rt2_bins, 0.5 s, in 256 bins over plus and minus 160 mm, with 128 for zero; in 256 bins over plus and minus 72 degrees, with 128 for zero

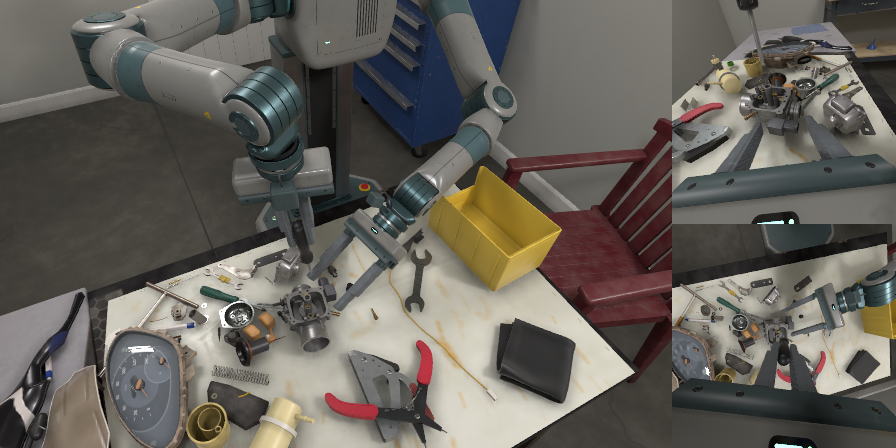R 669 -374 267, -5 14 -99, 37 92 11, 19. L 644 -317 49, 16 -84 -52, -98 -19 0, 80. Camera 1120 -538 815, -60 30 -74, 44 90 1

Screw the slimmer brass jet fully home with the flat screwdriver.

0 139 126 116 117 123 160 255 128 128 128 128 128 128 96
